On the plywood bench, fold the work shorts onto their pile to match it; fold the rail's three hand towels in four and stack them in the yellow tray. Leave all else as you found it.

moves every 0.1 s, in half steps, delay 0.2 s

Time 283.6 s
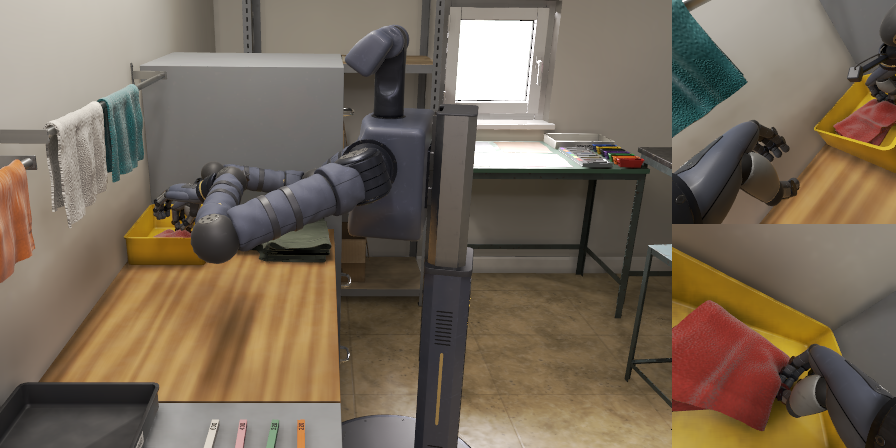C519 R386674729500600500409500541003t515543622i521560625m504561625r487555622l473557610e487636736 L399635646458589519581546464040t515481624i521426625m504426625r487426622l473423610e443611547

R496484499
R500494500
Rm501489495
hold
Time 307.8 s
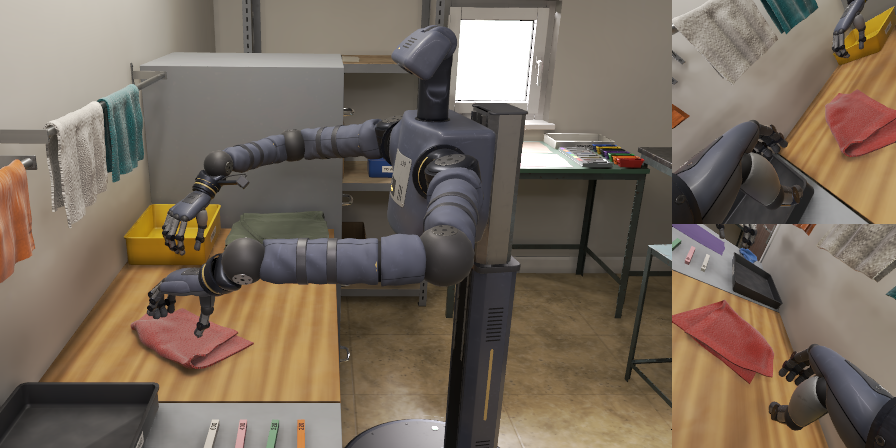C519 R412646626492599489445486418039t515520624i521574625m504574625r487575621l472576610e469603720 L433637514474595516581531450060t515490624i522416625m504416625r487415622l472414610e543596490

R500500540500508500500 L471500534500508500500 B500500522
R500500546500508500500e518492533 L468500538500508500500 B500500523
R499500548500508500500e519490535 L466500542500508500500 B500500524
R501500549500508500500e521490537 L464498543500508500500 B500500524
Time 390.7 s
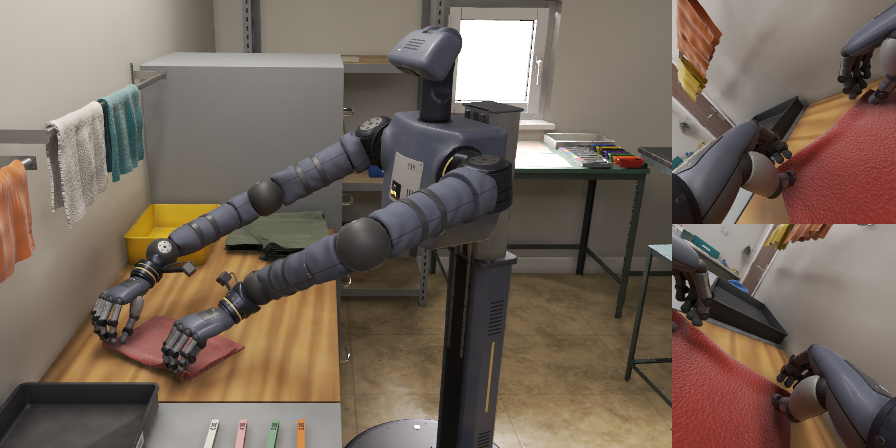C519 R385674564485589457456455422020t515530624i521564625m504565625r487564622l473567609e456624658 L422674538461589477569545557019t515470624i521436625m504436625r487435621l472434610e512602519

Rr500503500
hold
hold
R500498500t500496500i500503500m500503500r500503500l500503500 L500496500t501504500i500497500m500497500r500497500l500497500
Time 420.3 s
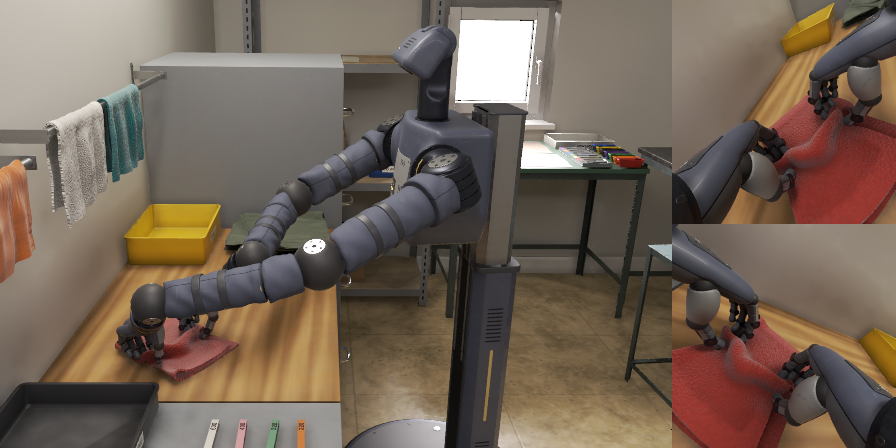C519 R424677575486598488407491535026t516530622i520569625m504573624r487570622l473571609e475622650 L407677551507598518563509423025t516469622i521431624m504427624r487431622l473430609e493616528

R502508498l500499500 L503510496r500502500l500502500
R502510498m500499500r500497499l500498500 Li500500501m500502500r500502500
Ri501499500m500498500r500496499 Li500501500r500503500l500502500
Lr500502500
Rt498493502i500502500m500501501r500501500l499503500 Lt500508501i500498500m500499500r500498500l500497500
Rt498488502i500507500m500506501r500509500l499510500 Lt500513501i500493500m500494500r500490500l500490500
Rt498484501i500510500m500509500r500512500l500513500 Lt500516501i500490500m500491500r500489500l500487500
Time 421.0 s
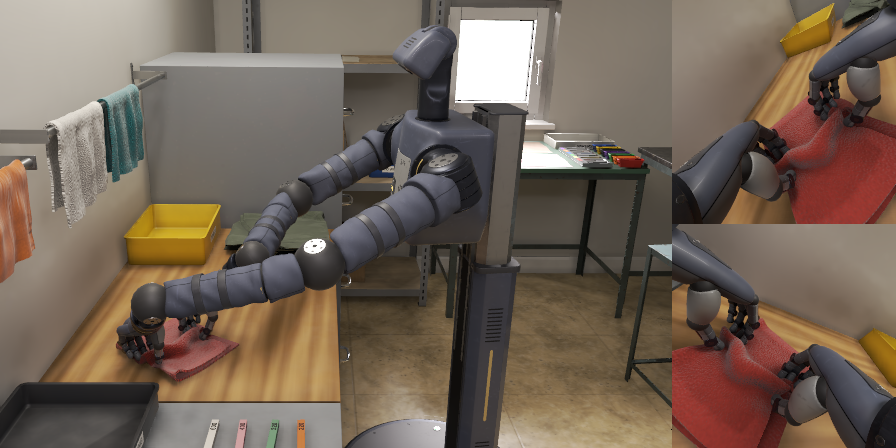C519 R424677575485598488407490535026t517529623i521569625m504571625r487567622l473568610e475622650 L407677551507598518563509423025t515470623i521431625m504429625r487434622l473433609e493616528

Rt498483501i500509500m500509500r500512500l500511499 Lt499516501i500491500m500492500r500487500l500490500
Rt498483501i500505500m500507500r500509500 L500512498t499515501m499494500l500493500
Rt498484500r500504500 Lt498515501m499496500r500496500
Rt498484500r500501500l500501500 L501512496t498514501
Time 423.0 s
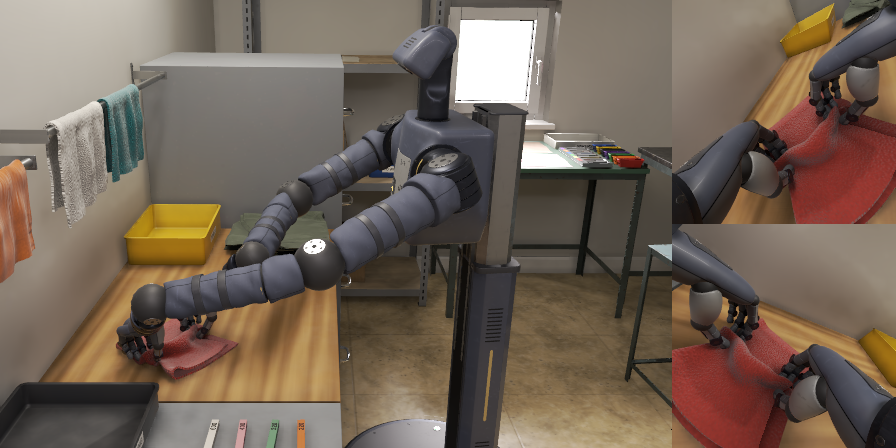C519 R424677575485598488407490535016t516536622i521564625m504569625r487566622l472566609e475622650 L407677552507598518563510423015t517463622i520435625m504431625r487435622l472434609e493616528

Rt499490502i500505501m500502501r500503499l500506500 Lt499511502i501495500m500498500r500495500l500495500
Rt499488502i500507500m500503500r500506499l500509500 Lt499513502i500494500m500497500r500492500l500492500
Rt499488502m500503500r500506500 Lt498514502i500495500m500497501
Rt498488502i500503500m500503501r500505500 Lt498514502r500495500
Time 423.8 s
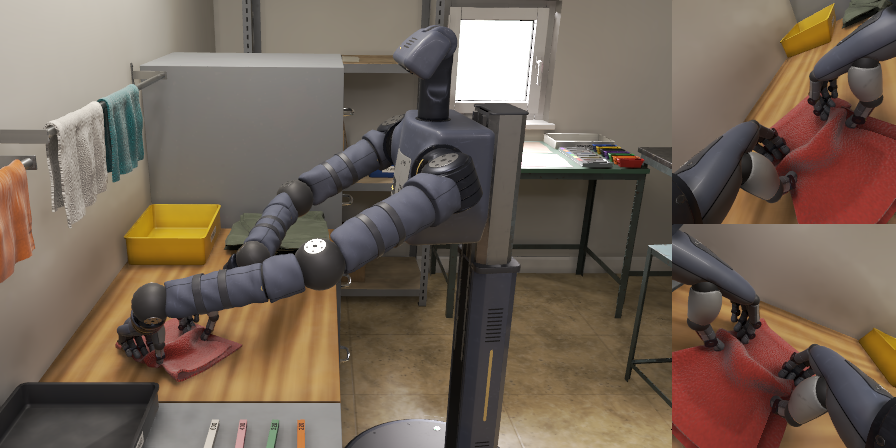C519 R425677575485598488407491535030t516526624i521571625m504572625r488573621l472574609e475622650 L407677552507598518563509423030t516474623i521429625m504429625r487427621l472426609e493616528

Rt500515496i500492498m500496499 Lt501480495i500510498m500505499
R500510500500500500500t501522493i500490497m500494498r500495500 Lt502472490i499514496m500508497r500505500l500504500
R498510500t502522493i500490498m500494498r500497500 L500510498t502476491i499513496m500509497r500504500l500503500
Rt502520492i500488497m500492498r500497500l500498500 Li499512497m500509498r500504500l500504500
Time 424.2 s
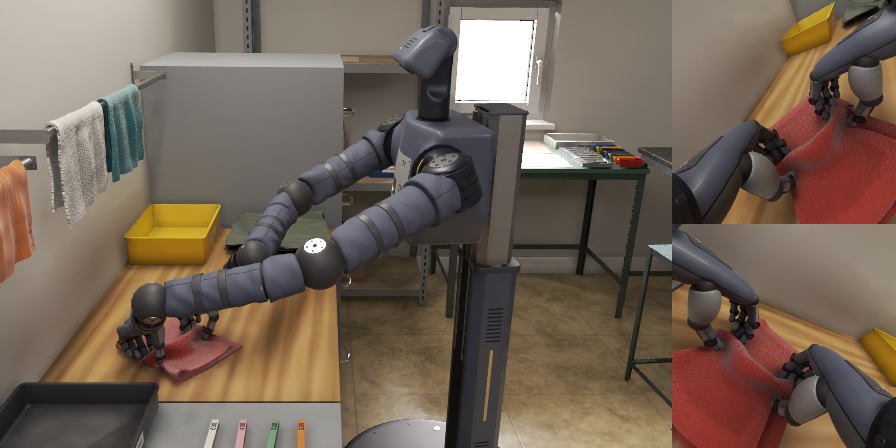C519 R425677575486598488407491535018t516534622i521566624m504569625r488568621l472569609e475623650 L408677551507598518563509423016t517463621i521435624m504431625r487432621l472431609e493616528

Rt502518492i499487496r500497500 L501510494t501485493i500512496
Rt502519491i499486495m500492498r500496500l500497500 Lt502482492i500515496m500509498r500503500l500503500
R500510498t502519491i499485495m500492498r500496500l500497500 L501512496t502481491i500515495m500509497
Ri500484495r500496500l500497500 Lt502481491i499516495m500510497l500502500
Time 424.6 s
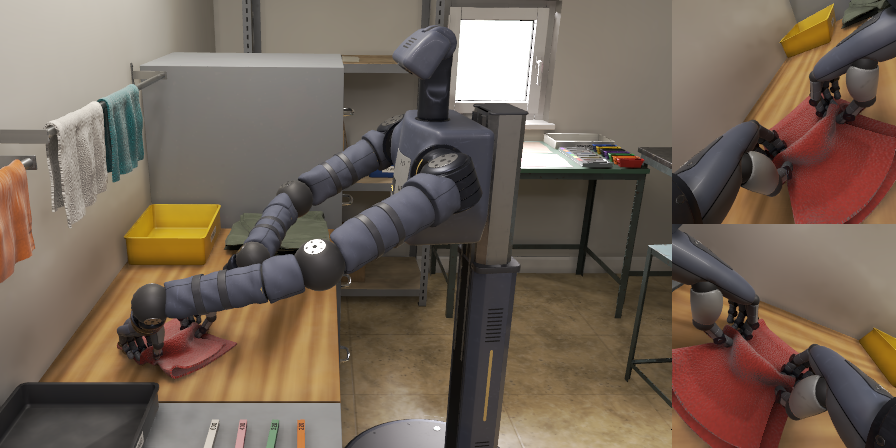C519 R424677575485598488407490535007t517543620i521564624m504565624r487566621l472567609e475623650 L407677552507598518563510423007t517457620i521436624m504434624r487436621l472435609e493616528

Rt502520490m500492498r500496500 Lt502481491r500502500l500502500
Ri500483495l500498500 Li499517495m500510497r500502500
Rt502521490m500492498r500496500l500498500 Lt502480491r500502500
Ri499483494m500492497l500498500 Lt502480490m501511497r500503500l500501500
R502510500t501522489i499482494m500491497r501494498l500498500 Lt502479490i499518494l500502500
Rr501493498 Lt502479489m501511496
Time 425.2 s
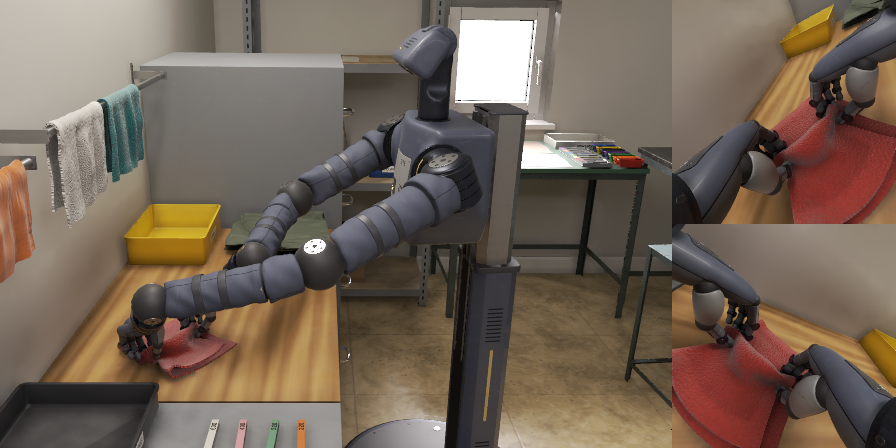C519 R424677575485598488407490535005t518543621i521564625m504563624r487563622l472562609e475623650 L407677552507598518563510423006t517456621i521436625m504435625r487439622l472438609e493616528

Lm500511496
Ri498481493l500499500 Lr500502500l500501500
Rt501523488m501491497 L503512492
Ri499481493 Lt502478489
Li499519493
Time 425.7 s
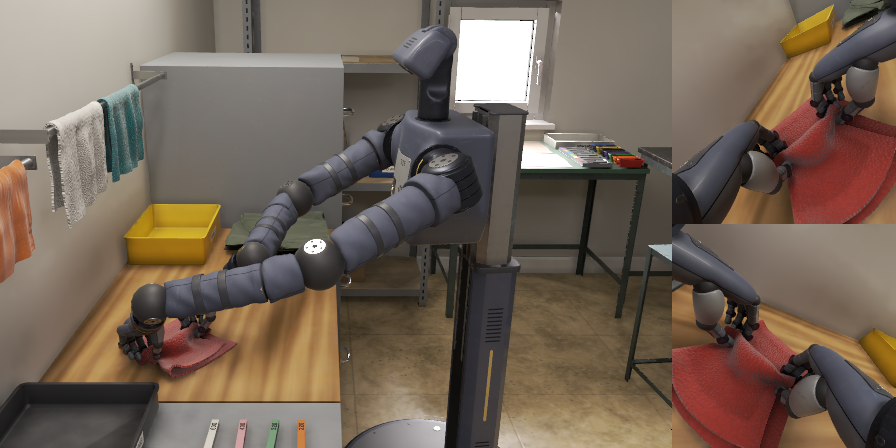C519 R424677575485598488407490534004t517543621i520564625m504562624r488559621l472560609e475623650 L407677552507598518563510423005t517456621i521436625m504436625r487441622l472440609e493616528

Lm501511496
Rl500499500 Lm501512496
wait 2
R502494498 L503498494r500502499l500501500
R504476499 L505478495500500500500
R504452499500500500500r500497499 L505456497502500500500i499520493
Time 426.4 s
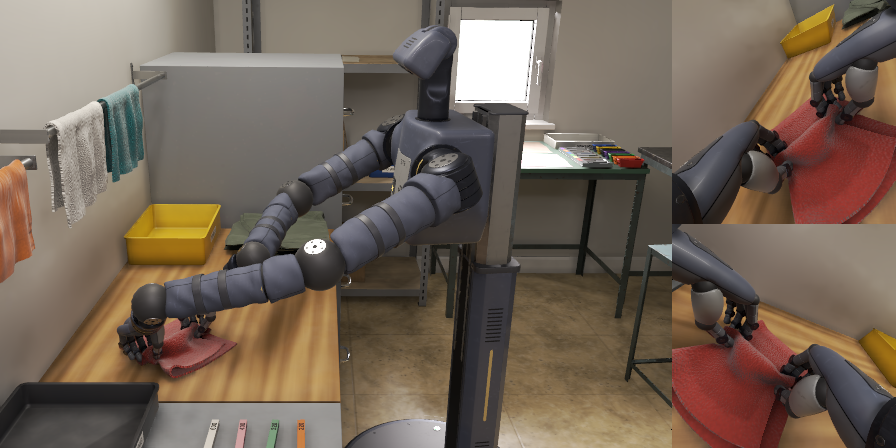C519 R424677575485598488407490535004t518543621i521563625m505562624r488559621l472559609e475623650 L407677552506598518563510423005t517456621i521436625m505436626r487441622l472440609e493616528

R502434500499500504500i499480493m500491497r500497499 L504436499504498503500t502477488
R499430508501498504500t501524488 L503430506505494505500
R496434518502494502500e474456527 L500434514505490505500m500511495
R488438531502490502500t501525487m500490496l500499500e465446546 L496438526505488507500m500512495l500501500
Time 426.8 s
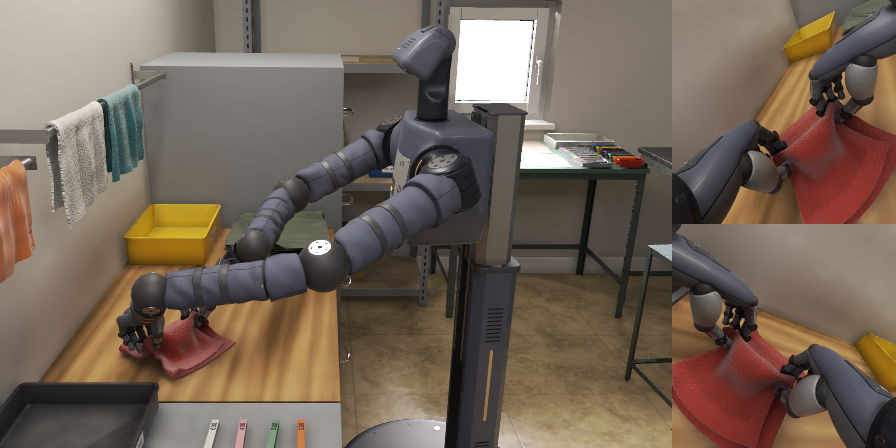C519 R425667575484598487407489534004t518543621i522563625m505561625r488555620l472559609e472618652 L408667551505598520564512424005t517456621i521437625m505437626r487443621l472441609e497613520

R481442546502488502500i498480492e467456562 L497442538505488507500i499520493r500501500
R480446558502488502500i498479492r500499500l500499500e472468569 L497446550505486507500
R479450564502488502500 L494450556505486507500e506480487
R479458566502488502500 L496458558505488507500t502476488i499520492r501502500e501482492
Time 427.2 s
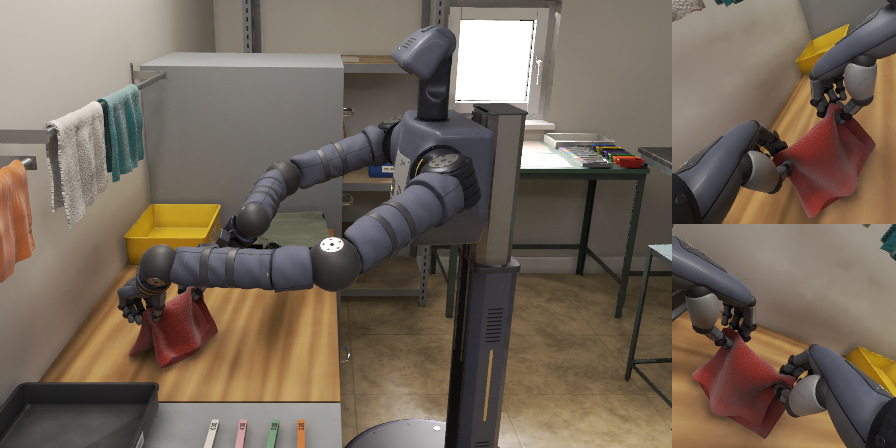C519 R422654582483598488405487527004t519543621i522563626m504561625r488554620l473558609e465609664 L407654557499597524570518430004t517456621i521437626m504437626r487443622l472442609e501609515

R477466565502488502500r500499500 L496466556503488506500e501482494
R477474563502486502500 L498476556503484506500
R477480563502486502500r500499500e500500575 L498480556503482508500
R479482566502484502500r500499500l500499500 L498484558503482508500i498521492l500501500
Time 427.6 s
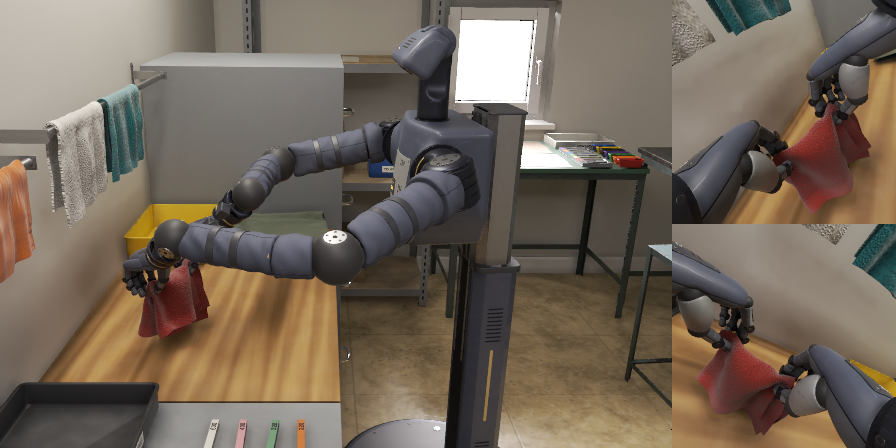C519 R417645596482597487403484519003t519543622i522563626m504561625r488553620l473558609e462605680 L406646570492596526575523438004t517456621i522437626m504437626r488444622l472442609e501605513

R478484568502484502500 L497482562503484508500
R476486571502484502500t500525487r500499500 L499486566503484508500m500513494
R474488571502484502500r500499500 L499488566503482508500
R476490571499484504500 L499492566503482506500
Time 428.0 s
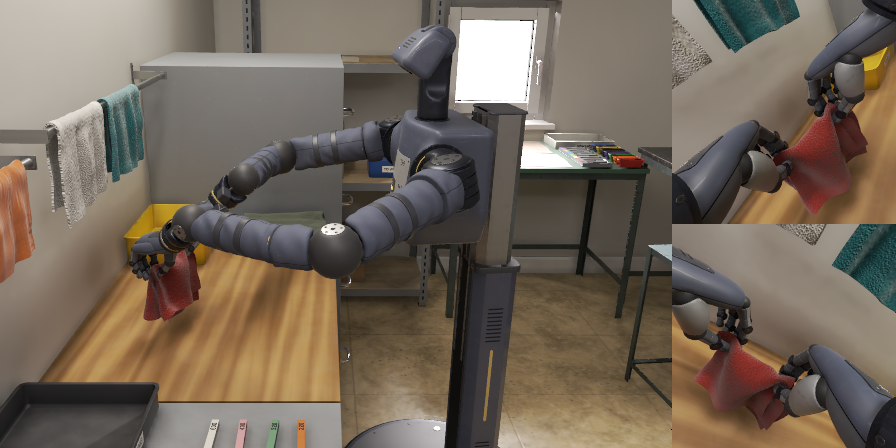C519 R412641610481597486402482507003t520543622i522563626m504560625r488553620l473557609e464605697 L405642583483595526581529448004t517456621i522437626m504437626r488444622l472443609e499602514

R476492573499484504500t500525487m500490496r500498500e521488578 L498492568503482506500
R476494573502484502500 L498496568501480508500
R474496571502484502500r500499500 L498498568501480508500
R476500569501482504500t499526487i498478492r500501500 L498500568501482508500
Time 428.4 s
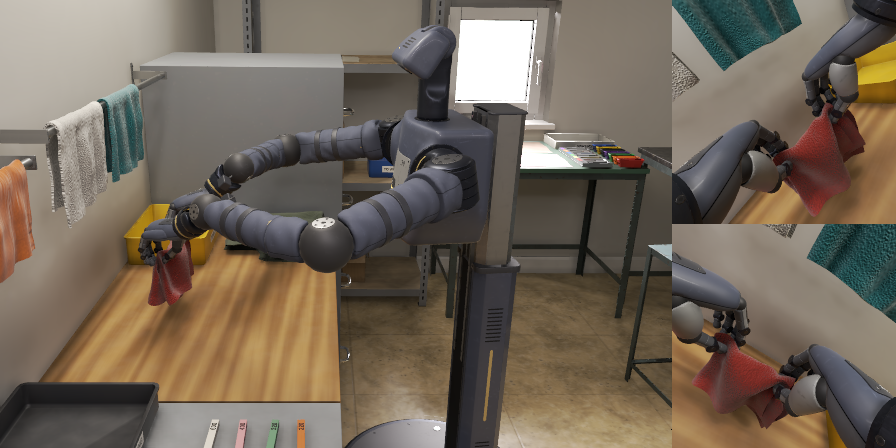C519 R407639626481597485402480495003t520544622i522563626m504560625r488551620l473557609e468603713 L405640597475593525585534460004t516455621i522437626m503437626r488444622l472443609e495604520

R476500569501482504500 L496500568499482508500
R476500569501482504500t499526486r500501500l500499500 L498500572499480508500e472524559
R474502571502484502500t499526486i498477491m501490496r500498499 L498500572499480508500e471520565
R474502571502484502500 L500502573497482508500e472520571
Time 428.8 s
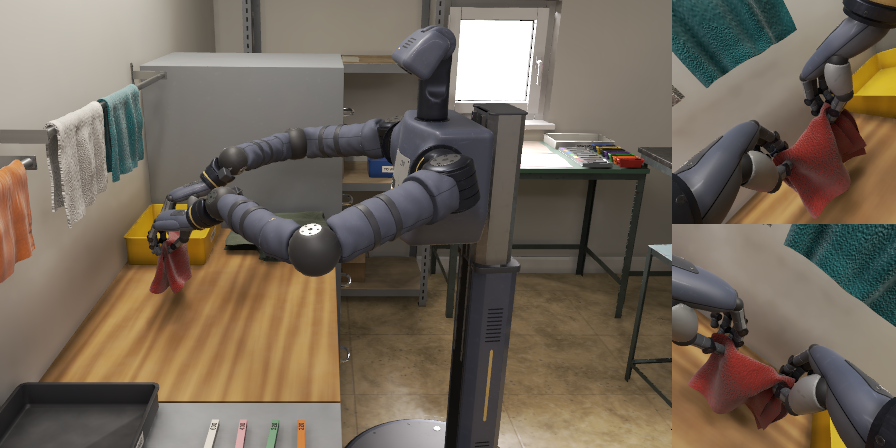C519 R402639640480597483404477482002t521544622i522564626m503559625r488552620l473557609e475602726 L404640612467592521588538471004t515455621i522437626m503437626r488444622l472443609e489610531

R474502569501482504500r500499500 L498504574497482508500e473520579
R474502569501482504500l500499500 L498504574499482508500e476518582
R474502569501484504500t498527485 L500504573499482508500e480514582
R480500556499486504500r500499500 L500502561497484506500e486508571
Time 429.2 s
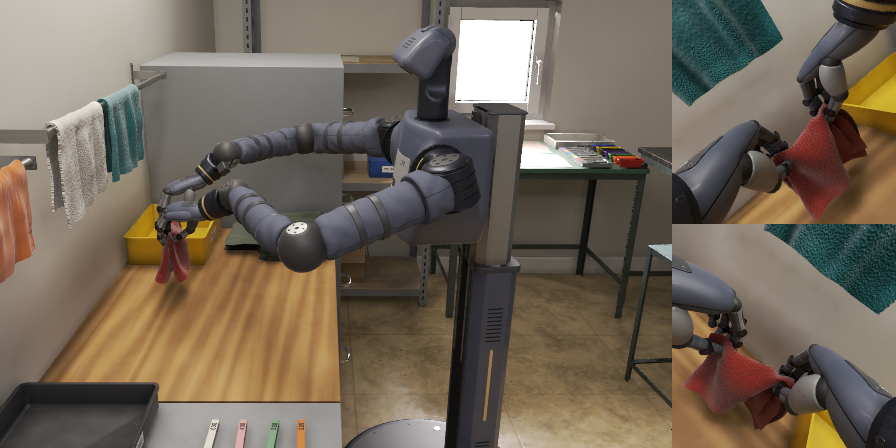C519 R396640655480596482408475470002t522544622i523563626m503558625r488550620l473556609e481600734 L403641627459590514589543483004t515455621i522437626m503437626r488443622l472443609e483614547

R486502540500490502500 L500502544497488504500e490504555
R493500521 L499502522
R497500506502498500500
hold
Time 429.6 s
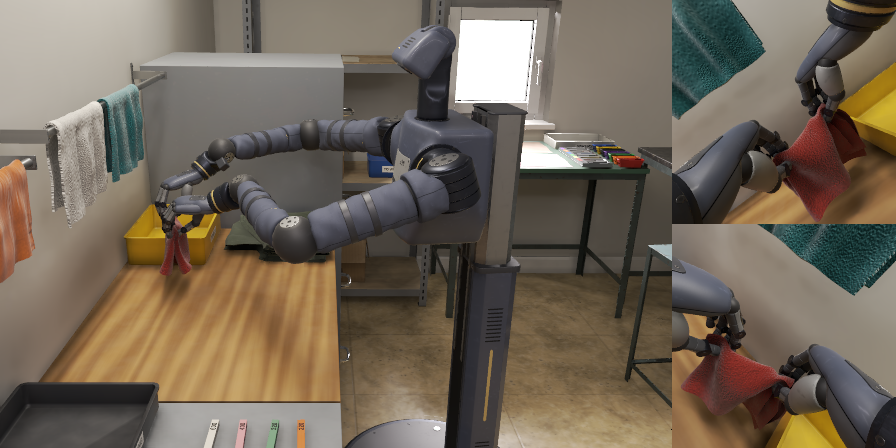C519 R392640665480596480411473462001t522544622i523563626m503558625r488550620l473555609e484599738 L403641638455589509589545491004t515455621i522437626m503436626r488443622l472443609e481615558

hold
Ri497476491
L502500500
hold
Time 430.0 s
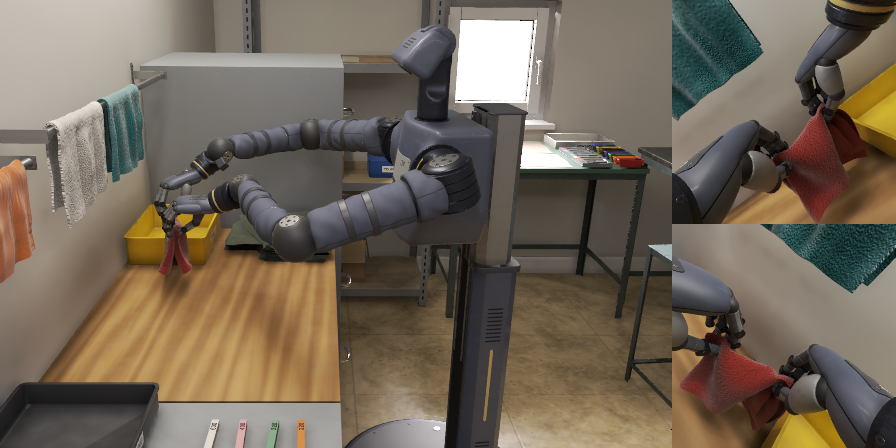C519 R392640666480596481412474461001t522544622i523563626m503558625r488549620l473555609e484599738 L403641639455589509589546491004t515455621i522437626m503436626r488443622l472443609e481615559

Rm501491496
R500498498r500499500e504526499
Re503548492
Re505554491
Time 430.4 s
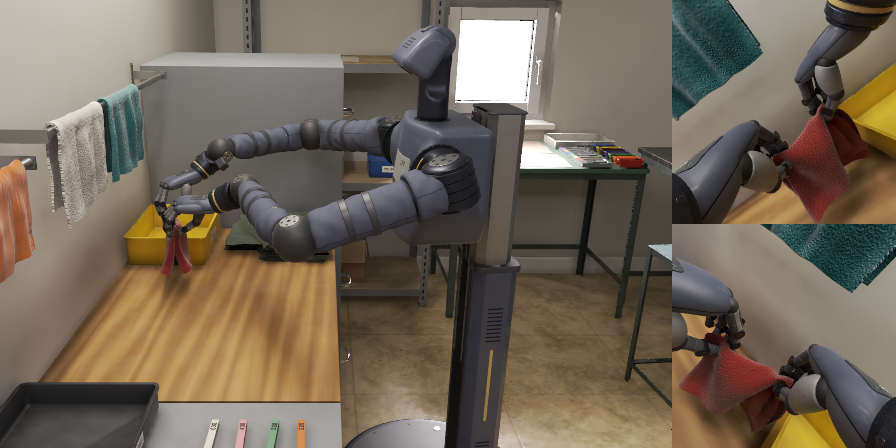C519 R392640666480596481412474461001t522544622i522563626m504557625r488549620l473555609e484601738 L403641639455589509589546491004t515455621i522437626m503436626r488443622l472443609e481615559

Rr500501500e506550489
Re504552484
Re504552482
Rr500499500e505554478
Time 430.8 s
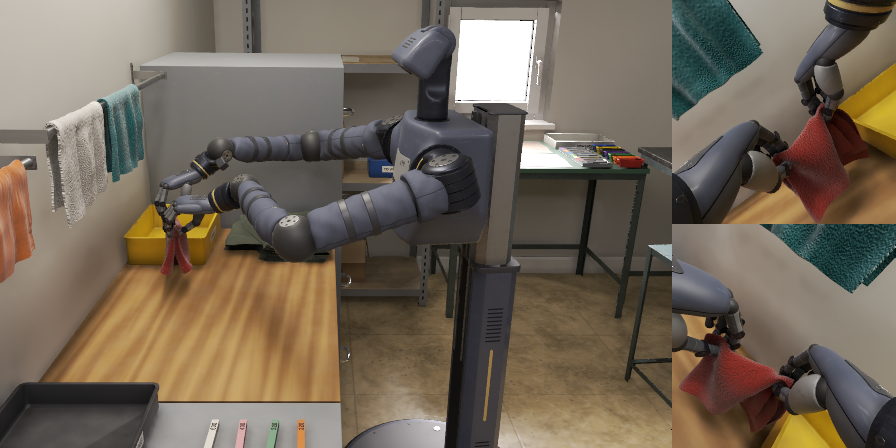C519 R392640666480596480412474461001t522544622i522563627m504557625r488549620l473555609e484609736 L403641639455589509589546491004t515455621i522437626m503436626r488443622l472443609e481615559

R500500500e506554475
Re504554468
Rr500501500e503554464
Rr500502501e504554460
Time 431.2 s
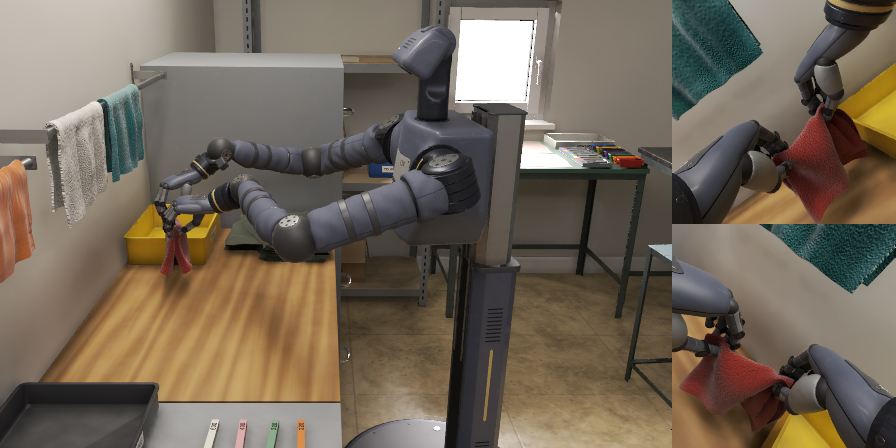C519 R392640666480596480412474461001t522544622i522563627m504557625r488548620l473555609e485623730 L403641639455589509589546491004t515455621i522437626m503436626r488443622l472443609e481615559

Re502552454
Rr500499500e503550450
Rr500499499e502548444
Re500542441
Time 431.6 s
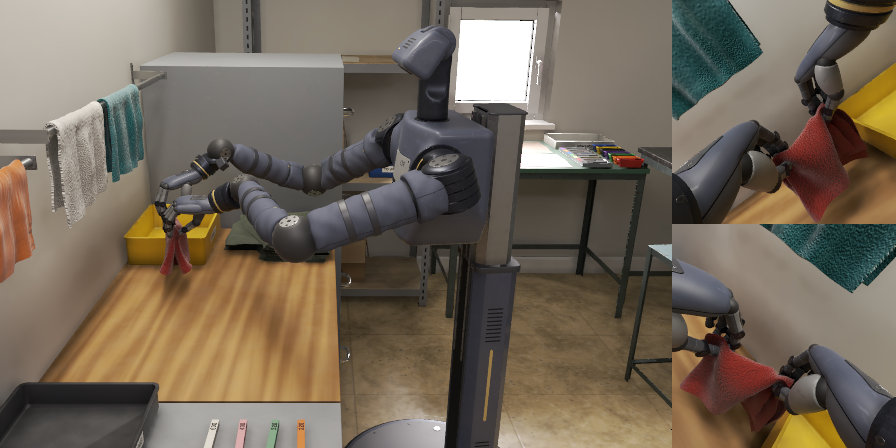C519 R392640666480596480412474461001t522544622i522563627m504557625r488550621l473555609e486635720 L403641639455589509589546491004t515455621i522437626m503436626r488443622l472443609e481615559

Rr500501500e500526460
Rr500499500
Rr500499500
hold
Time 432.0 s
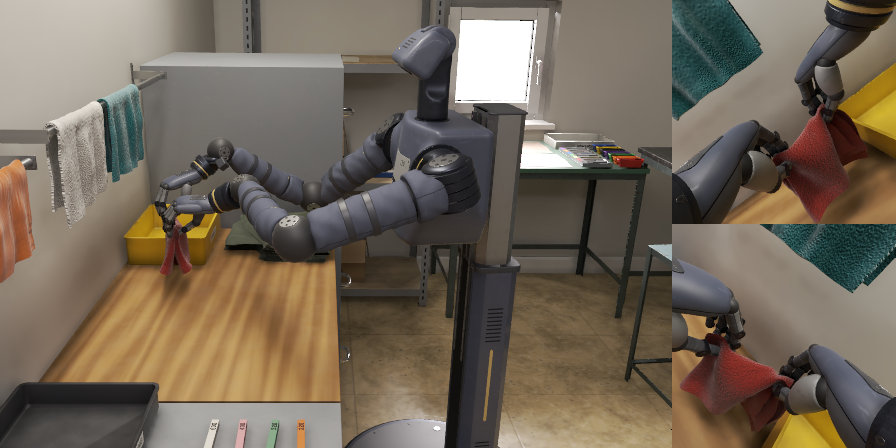C519 R392640666480596480412474461001t522544622i522563627m504557625r488549620l473555609e486641712 L403641639455589509589546491004t515455621i522437626m503436626r488443622l472443609e481615559

Rr500501501
Rr500502501
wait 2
R502484502 L500482500
R502468500 L500466500
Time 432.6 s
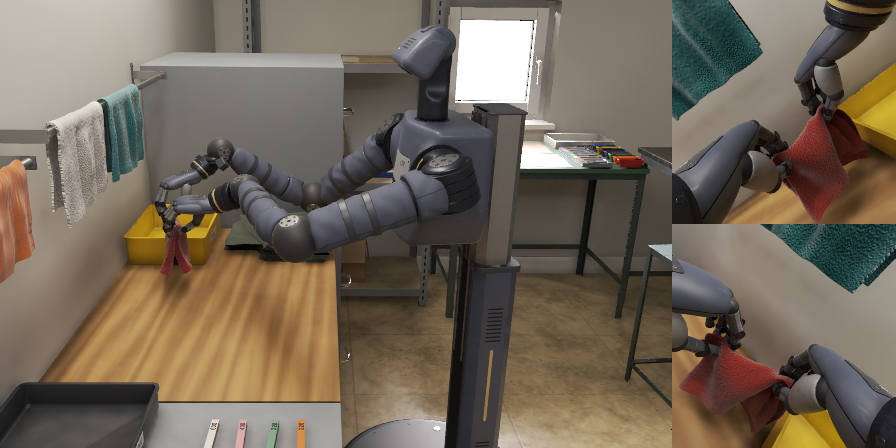C519 R392640666480596481412474461001t522544622i522563627m504557625r488550621l473555609e486640712 L403641639455589509589546491004t515455621i522437626m503436626r488443622l472443609e481615559

R500460500r500499499 L502456500
R500462500 L502458498
R500462500 L500460498
R500464500r500499500 L500462500e494476499
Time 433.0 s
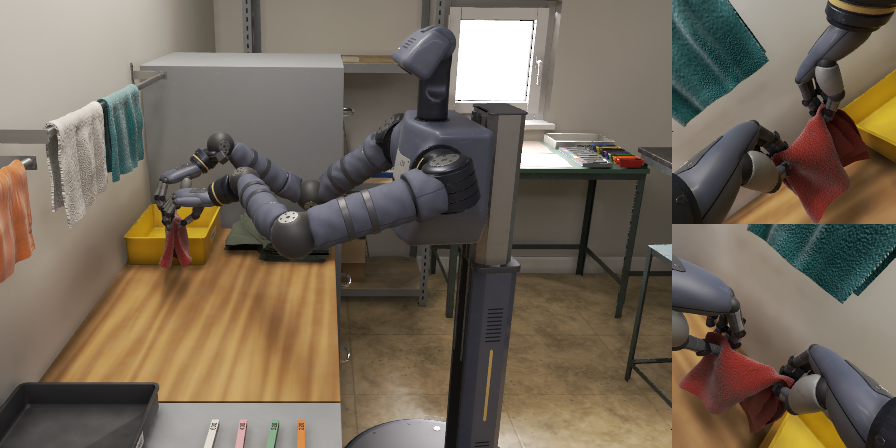C519 R392635666480596481412474461001t522544622i522563627m504557625r488550621l473555609e484638712 L403636639455589509589546491004t515455621i522437626m503436626r488443622l472443609e480613559

R500476500 L502476500
L502490500
Rr500501500
Rr500502501
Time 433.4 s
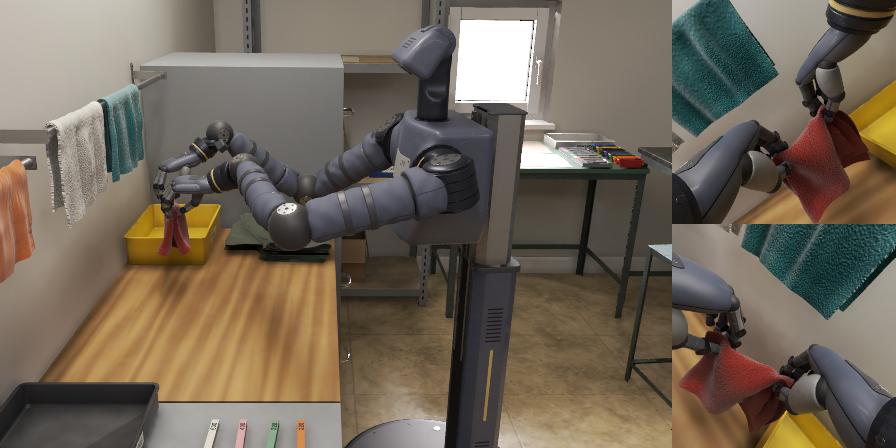C519 R392628666480596481412474461001t522544622i522563627m504557625r488548620l473555609e481635712 L403628639455589509589546491004t515455621i522437626m503436626r488443622l472443609e479609559

hold
Rr500499500 B500500499
Rr500499500 B500500491
B500500475
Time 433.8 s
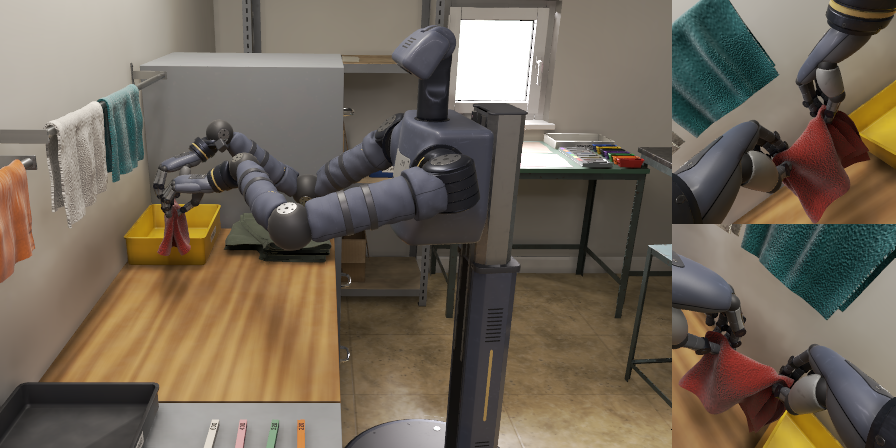C519 R392628666480596481412474461001t522544622i522563627m504557625r488550621l473555609e482635712 L403628639455589509589546491004t515455621i522437626m503436626r488443622l472443609e479608559

R501500504r500502500 B500500457
L501500506 B500500443
R503500508r500501500l500499500 B500500435
Rm501491495r500498499 L501498504 B500500432
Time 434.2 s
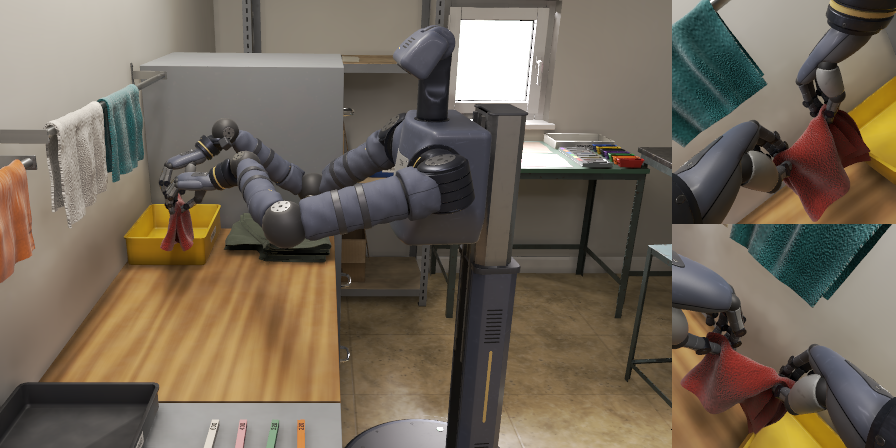C519 R396628681478596483409474469001t521544622i522563627m504557625r488550621l473555609e491635721 L404628653456589513587546484004t515455621i522437626m503437626r488443622l472443609e472609569

Rt499528485 L502498500 B500500435
B500500442
B500500454
L501500496 B500500470
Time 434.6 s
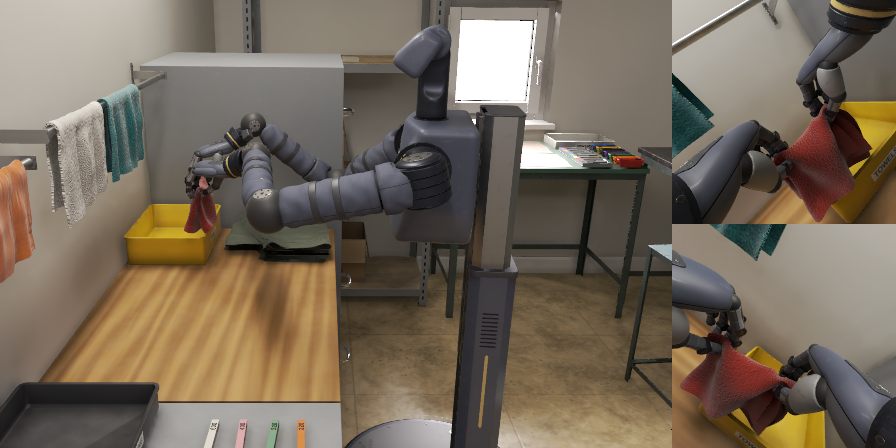C519 R410628714475596487404474487002t521544622i522563627m504558626r488549620l473554609e511635734 L413628686459589521583546467003t516455621i522437626m503437626r488444622l472443609e462608589

R499500496 L499500496 B500500487
R497498492 L497500492
R497498494
hold
